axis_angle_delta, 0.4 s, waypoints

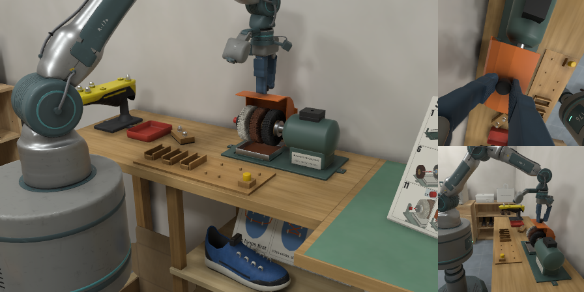R 649 -136 200, 0 0 -100, -99 -11 0, 26. Base. Camera -480 -954 569, 70 62 -37, 65 -76 -3

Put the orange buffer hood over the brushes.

position: 0.0 0.0 -2.3; rotation: -0.42 -0.91 0.03 0.4; gripper: 0.0
base: 0.0 0.0 0.0
